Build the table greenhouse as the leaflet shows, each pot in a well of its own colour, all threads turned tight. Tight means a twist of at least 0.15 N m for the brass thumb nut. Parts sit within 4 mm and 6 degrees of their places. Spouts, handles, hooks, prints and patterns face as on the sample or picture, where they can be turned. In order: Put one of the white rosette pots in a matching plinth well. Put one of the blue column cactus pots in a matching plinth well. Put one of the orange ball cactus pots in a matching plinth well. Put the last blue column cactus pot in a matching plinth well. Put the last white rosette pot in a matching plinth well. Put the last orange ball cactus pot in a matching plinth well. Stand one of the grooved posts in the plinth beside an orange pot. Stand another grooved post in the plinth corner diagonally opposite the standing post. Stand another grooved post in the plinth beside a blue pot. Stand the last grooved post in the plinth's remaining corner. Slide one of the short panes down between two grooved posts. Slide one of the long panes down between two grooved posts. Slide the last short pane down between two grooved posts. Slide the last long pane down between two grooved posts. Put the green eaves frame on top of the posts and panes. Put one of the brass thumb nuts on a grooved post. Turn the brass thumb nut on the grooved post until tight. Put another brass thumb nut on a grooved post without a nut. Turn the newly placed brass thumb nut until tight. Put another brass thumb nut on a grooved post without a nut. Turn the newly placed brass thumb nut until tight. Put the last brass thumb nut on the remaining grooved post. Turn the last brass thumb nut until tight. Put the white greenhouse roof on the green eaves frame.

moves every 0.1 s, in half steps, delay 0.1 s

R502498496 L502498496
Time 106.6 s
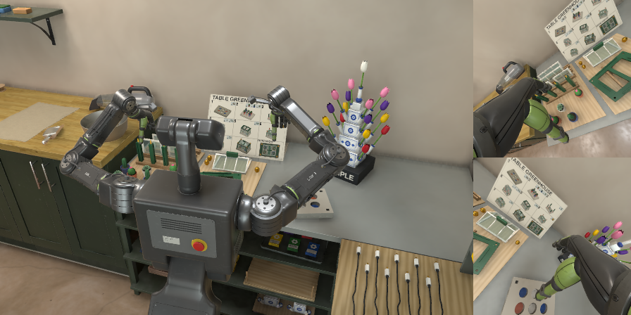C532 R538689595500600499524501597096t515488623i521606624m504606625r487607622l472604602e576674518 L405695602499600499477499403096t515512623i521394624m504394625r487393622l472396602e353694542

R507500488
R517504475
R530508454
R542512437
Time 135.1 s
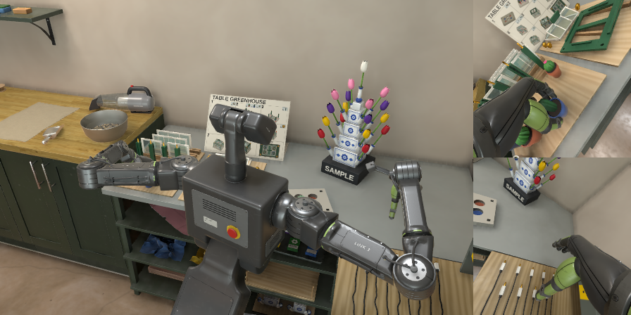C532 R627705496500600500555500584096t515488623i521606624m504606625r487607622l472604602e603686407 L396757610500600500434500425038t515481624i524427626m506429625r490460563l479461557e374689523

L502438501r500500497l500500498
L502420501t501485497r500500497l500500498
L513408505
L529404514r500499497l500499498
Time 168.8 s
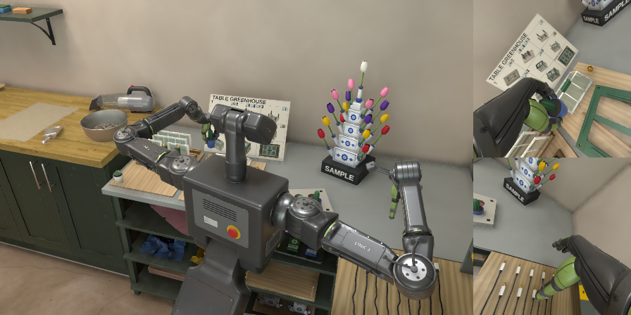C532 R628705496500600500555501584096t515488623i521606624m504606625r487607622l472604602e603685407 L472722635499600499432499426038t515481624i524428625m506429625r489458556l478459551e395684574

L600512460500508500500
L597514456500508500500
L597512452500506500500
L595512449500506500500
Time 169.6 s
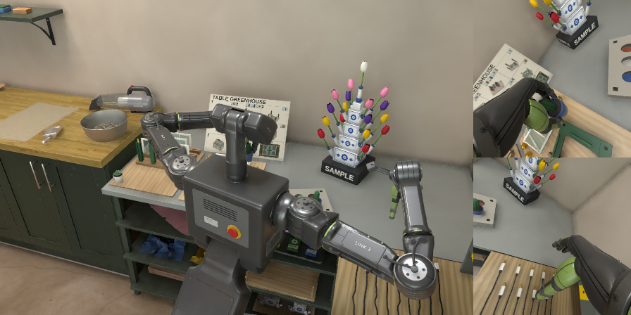C532 R628705496499600500555501584096t515488623i521606624m504606625r487607622l472604602e603686407 L514728613499600499425499433038t515481624i524428625m506429625r489458556l478459551e419678592

L585512434500506500500
L584512431501506498500
L578514429501506498500e588492522
L577518426500506500500e594492518
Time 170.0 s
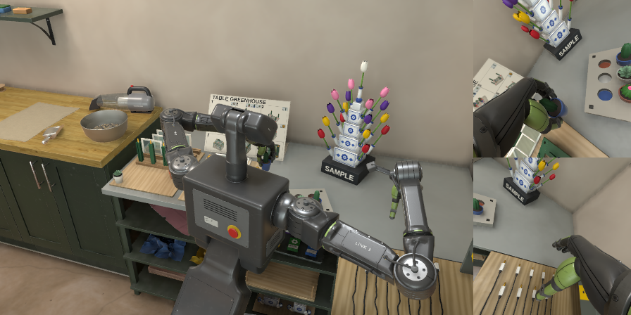C532 R628705496499600500555501584096t515488623i521606624m504606625r487607622l472604602e603686407 L532731598499600500422499437038t515481624i524428625m506429625r489458556l478459551e438677598

L572524428500506500500e592500513
L564536432500506500500e590512508
L552546444501504498500e575520503
L537550459499504497500e556526500
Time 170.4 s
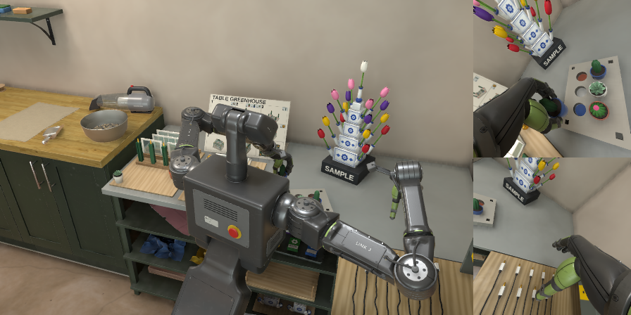C532 R628705496499600500555501584096t515488623i521606624m504606625r487607622l472604602e603686407 L546739584499600500420499440038t515481624i524428625m506429625r489458556l478459551e457679600

L518546477e532530501
L505532489
L499514497500500500500
hold
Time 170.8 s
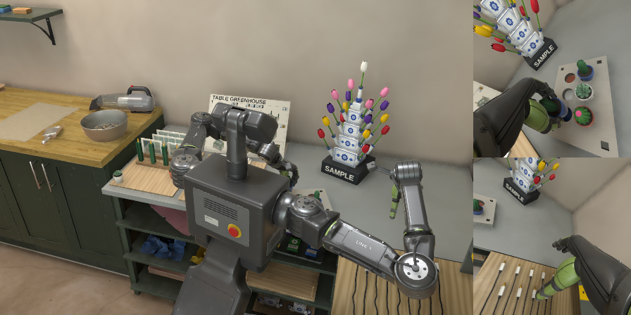C532 R628705496499600500555501584096t515488623i521606624m504606625r487607622l472604602e603685407 L549747581499600499419499441038t515481624i524428625m506429625r489458556l478459551e461683600

hold
hold
hold
L496496500
L493496501
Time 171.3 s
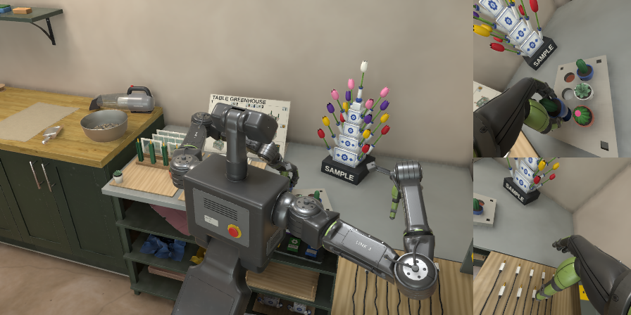C532 R628705496499600500555501584096t515488623i521606624m504606625r487607622l472604602e603685407 L549746580499600500419499441038t515481624i524428625m506429625r489458556l478459551e462683600

hold
hold
hold
L496510498
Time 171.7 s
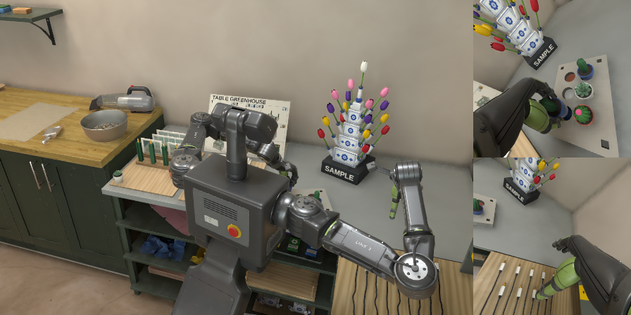C532 R628705496499600500555501584096t515488623i521606624m504606625r487607622l472604602e603685407 L549746581499600500419499441038t515481624i524428625m506429625r489458556l478459551e461683600

L494522499
L494532499
L496536500
L497532501
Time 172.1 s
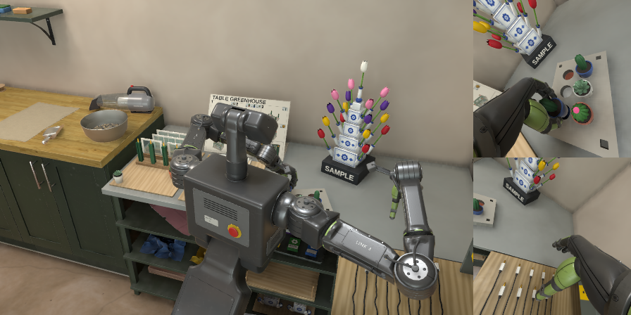C532 R628705496499600500555501584096t515488623i521606624m504606625r487607622l472604602e603685407 L548752581499600499419499441038t515481624i524428625m506429625r489458556l478459551e461687601

L497524501
L498510499
hold
hold
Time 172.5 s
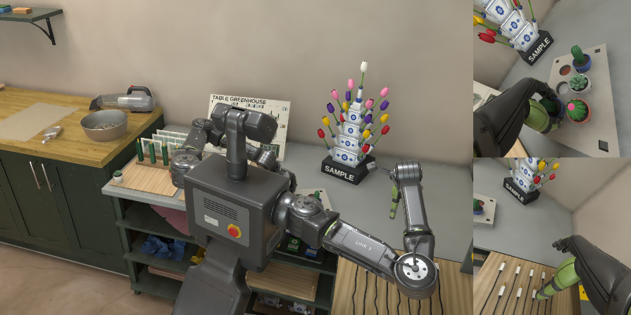C532 R628705496499600500555501584096t515488623i521606624m504606625r487607622l472604602e603685407 L548756581499600500419499441038t515481624i524428625m506429625r489458556l478459551e461690600

hold
L498500499t501492499i499504499m500504499
Lt500501500i500501500m500501500
Lt500502500i500498500m500498500
Lt500504500i500496500m500496500
Lt500508500i500490500m500488500r500501502l500501501
Lt500507500r500501504l501502505
Lt500503500m500494500l500501504
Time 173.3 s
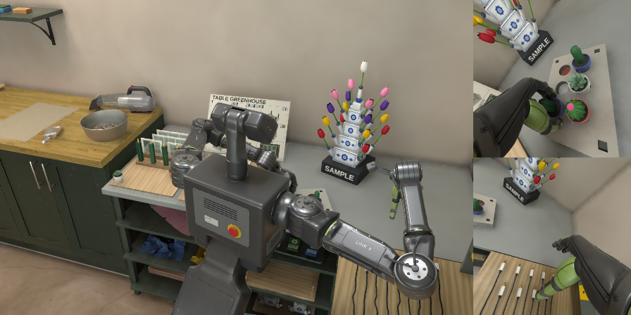C532 R628705496499600500555501584096t515488623i521606624m504606625r487607622l472604602e603685407 L548756581499600500419499441053t515488624i524420625m506420626r490458557l478459552e461690600

Lr500501506
L495488502l500500502
L491472507r500501505
Re499500502 L478458521r500500502l501500502e471468501
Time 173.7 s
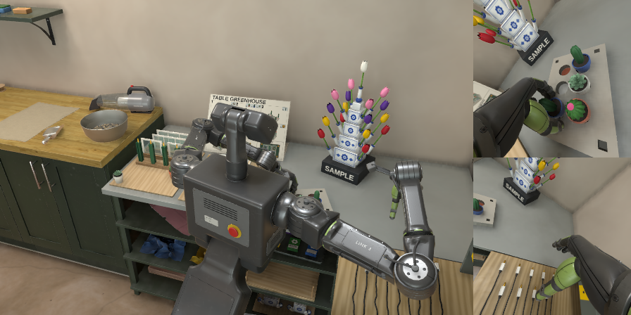C532 R628705496499600500555501584096t515488623i521606624m504606625r487607622l472604602e603685407 L548756581499600500419499441058t515489624i524417625m506417625r490460563l478460555e461690600

L459452539500498500500r500500502l501500502e450462500
Re502506501 L442454554
L431458566500498500500l500500502
L423470569500496500500
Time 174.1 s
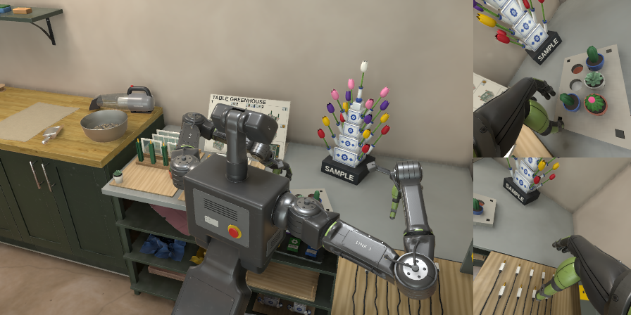C532 R628705496499600500555501584096t515488623i521606624m504606625r487607622l472604602e603685407 L541746588499600500420499440057t515489624i524417625m506417625r490460566l479460558e450683601

L421476568
L417480567500498500500l501501501e407490473
L415480566500496500500
L415480562
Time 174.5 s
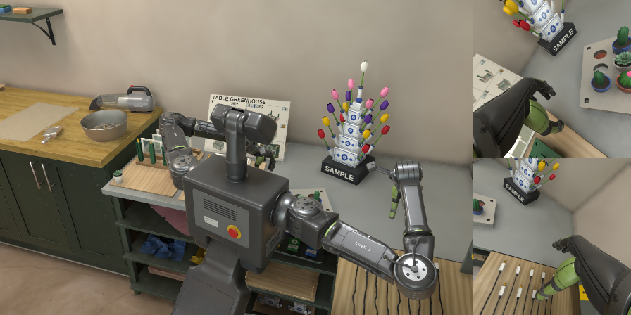C532 R628705496499600500555501584096t515488623i521606624m504606625r487607622l472604602e603686407 L521741605500600500421500438057t515489624i524417625m506417625r490460566l479461560e424681595

L411480560500498500500
L408482559500496500500
L405482555
L403480550499496502500
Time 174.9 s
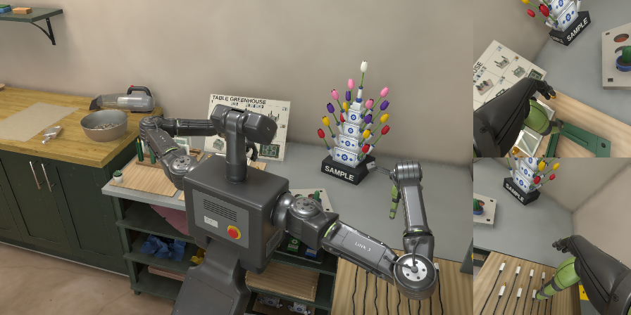C532 R628705496499600500555501584096t515488623i521606624m504606625r487607622l472604602e603686407 L502737618500600499423500436057t515489624i524417625m506417625r490460566l479461560e407683585

L402480547
L401482543500498500500
L398482539500496500500
L398480535
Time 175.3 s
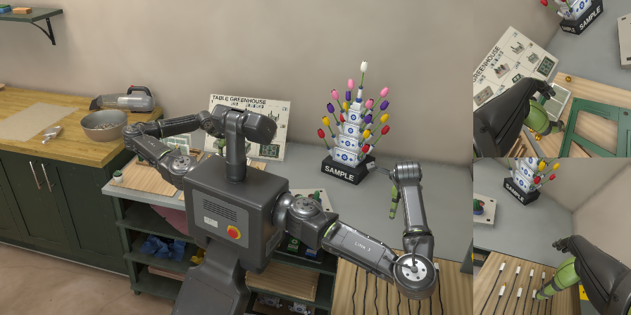C532 R628705496499600500555501584096t515488623i521606624m504606625r487607622l472604602e603686407 L484733627500600499424499435057t515489624i524417625m506417625r490460566l479461560e398685577

L398480530500498500500
L396480525500496500500
L396482521
L395480516501496503500
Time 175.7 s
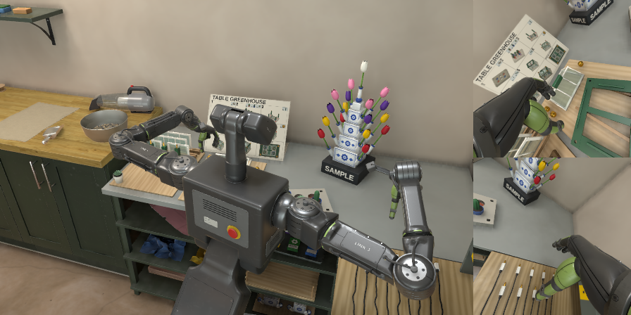C532 R628705496499600500555501584096t515488623i521606624m504606625r487607622l472604602e603686407 L461729634500600499426500433057t515489624i524417625m506417625r490460566l479461560e389688567

L395482512
L395480507500498500500e482518462
L394480503500496500500e484524465
L394482498
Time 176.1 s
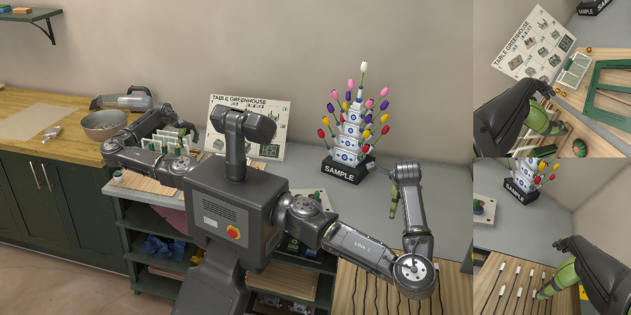C532 R628705496500600500555501584096t515488623i521606624m504606625r487607622l472604602e603686407 L435725636500600500428500431057t515489624i524417625m506417625r490460566l479461560e382692556

L395482497499496502500
L395484490
L397482487499498502500
L396482484500496500500
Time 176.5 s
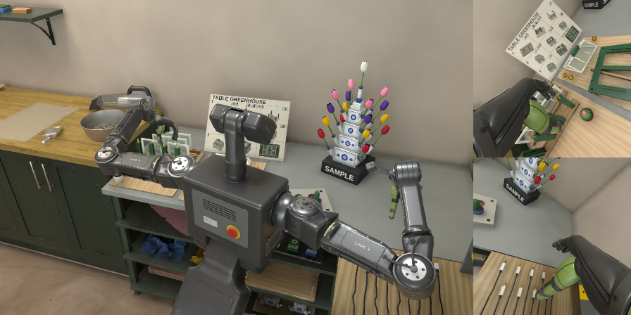C532 R627705496500600500555500584096t515488623i521606624m504606625r487607622l472604602e603686407 L412721635500600499430499429057t515489624i524417625m506417625r490460566l479461560e380694550

L398482480
L397482476499496502500
L401482473
L401488471499498502500e500506496
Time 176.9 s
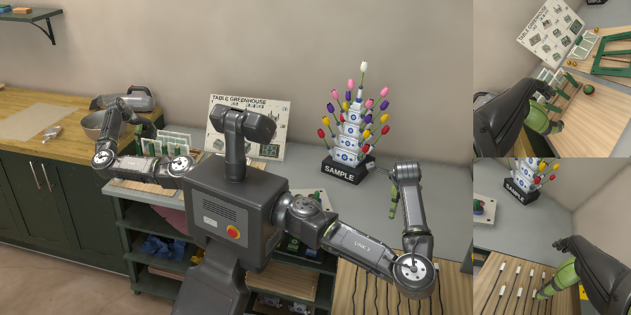C532 R627705496500600500555500584096t515488623i521606624m504606625r487607622l472604602e603686407 L389717630500600499432500427057t515489624i524417625m506417625r490460566l479461560e379695546

L401496467500498500500
L404510466500496500500
L408528465
L427554471499498502500
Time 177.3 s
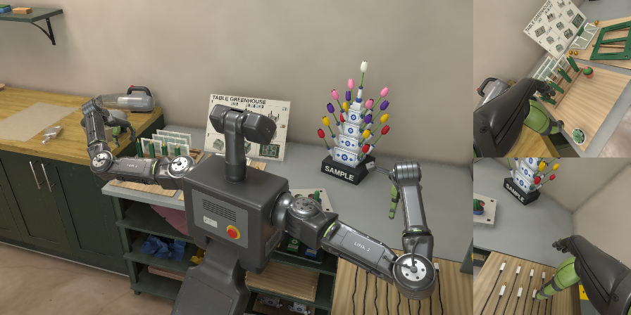C532 R627705496500600500555500584096t515488623i521606624m504606625r487607622l472604602e603686407 L367718623500600500433500426057t515489624i524417625m506417625r490460566l479461560e378696545

L456580481
L480594491
L494592499
L501578503
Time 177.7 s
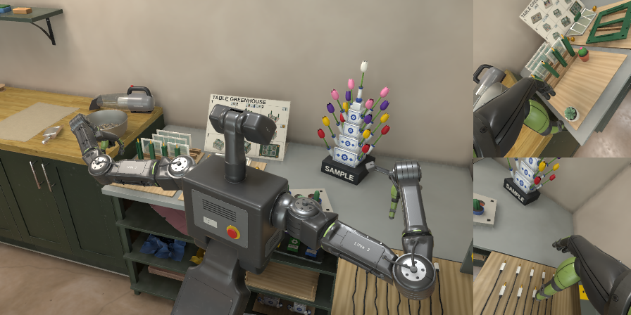C532 R627705496500600500555500584096t515488623i521606624m504606625r487607622l472604602e603686407 L358736619500600499433499425057t515489624i524417625m506417625r490460566l479461560e378700542

L504560502
L504536502
L502514501
hold
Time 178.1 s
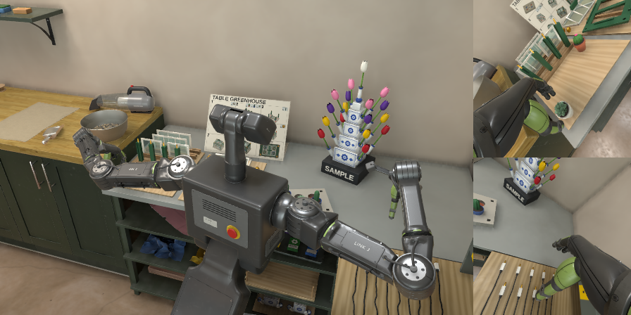C532 R627705496500600500555500584096t515488623i521606624m504606625r487607622l472604602e603686407 L358747619500600499433499425057t515489624i524417625m506417625r490460566l479461560e378703541

hold
hold
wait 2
L506498501
hold
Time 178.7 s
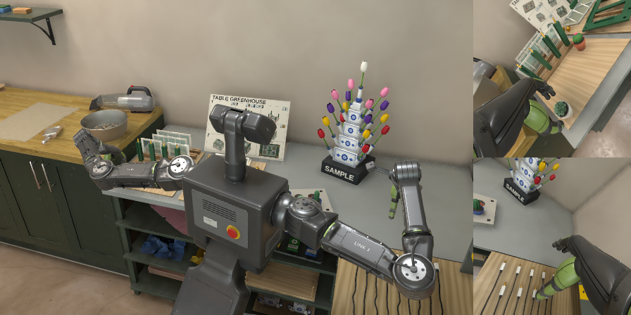C532 R627705496500600500555500584096t515488623i521606624m504606625r487607622l472604602e603686407 L358747619500600499433499425057t515489624i524417625m506417625r490460566l479461560e378703541

hold
hold
L503508503
L505520504499498502500e504514502
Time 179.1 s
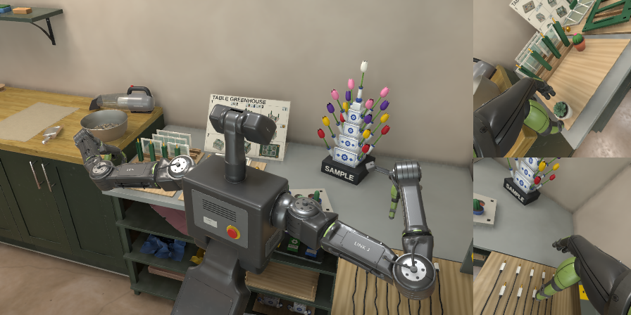C532 R627705496500600500555500584096t515488623i521606624m504606625r487607622l472604602e603686407 L359748619500600499433499425057t515489624i524417625m506417625r490460566l479461560e378703541

L505530504
L504536502
L502532501
L502522501
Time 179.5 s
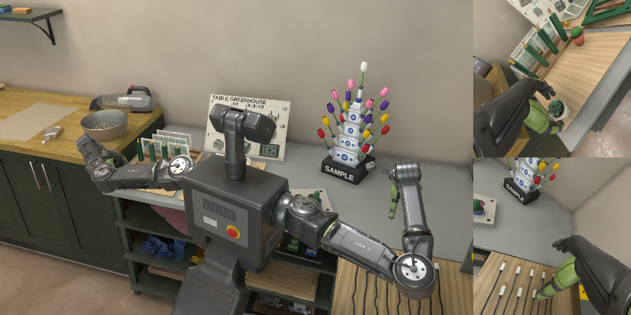C532 R627705496500600500555500584096t515488623i521606624m504606625r487607622l472604602e603685407 L359755619499600499434498425057t515489624i524417625m506417625r490460566l479461560e379706541

L502510501
hold
hold
Lt500495500i500505500m500505500
hold
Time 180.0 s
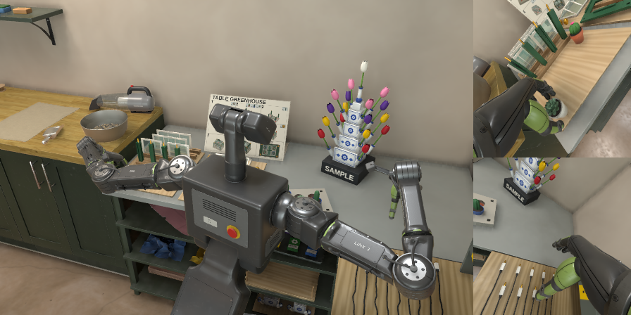C532 R627705496500600500555500584096t515488623i521606624m504606625r487607622l472604602e603685407 L359757619499600499434499425057t515489624i524417625m506417626r490460566l479461560e379707541

Lt500495500i500505500m501505500
Lt500496500i500505500m501505500
Lt500496500i500505500m500505500
Lt500496500i500505500m500506500
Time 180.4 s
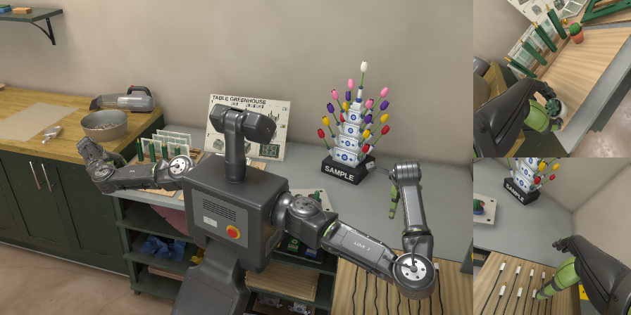C532 R627705496500600500555500584096t515488623i521606624m504606625r487607622l472604602e603685407 L359757619499600499434499425043t515483624i524425625m507425626r490460566l479461560e379707541

Lt500496500i500505500m500506500
Lt500499500i500501500m500501500
Lt501494499i499502500m500502499r500500499l500500499
Lt501487498i499504499m500504498r500500497l500500497
L502496501t501484497i499506498m500507497l501500497
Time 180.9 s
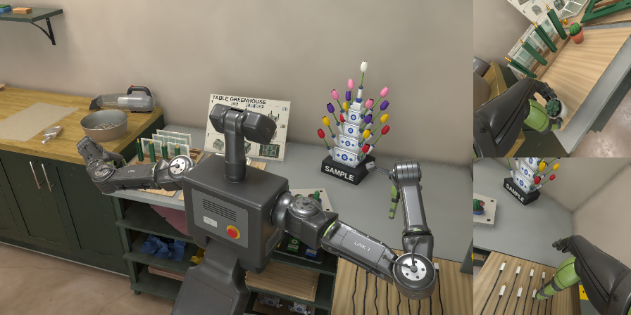C532 R627705496500600500555500584096t515488623i521606624m504606625r487607622l472604602e603685407 L359757619499600499434499425041t515483625i524427626m506428626r490460566l479461560e379707541

L502478501t501486498i500507499r500500497
L504454502t501485497i499508499m499508498r500500497l501499497
L504428500
L504410500r500500497l500500498
